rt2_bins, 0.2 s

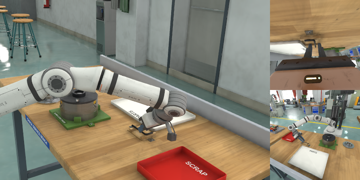R 676 -213 42, -5 70 -71, -100 -7 -1, 20. Camera 98 -1075 580, 49 80 -35, 86 -51 4

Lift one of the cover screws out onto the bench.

0 120 136 153 120 127 128 201
